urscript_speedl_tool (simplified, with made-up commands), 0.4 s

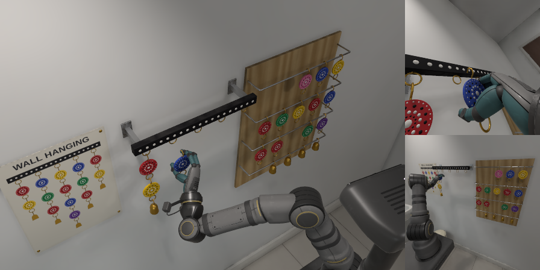R -65 896 833, -56 0 83, 63 -65 43, 36, tips 13 13 104, 18 63 105, 3 59 105. Base. Camera 2167, 0 69 72, 100 -1 0

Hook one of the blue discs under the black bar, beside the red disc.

speedl(in_tool([-0.002, 0.006, 0.080, 0.00, 0.00, 0.03]), a=5)
rq_move(189)
set_thumb([0.000, 0.000, 0.000])
set_index([0.000, 0.000, 0.000])
set_middle([0.000, 0.000, 0.000])
set_base([0.000, 0.000, 0.000])
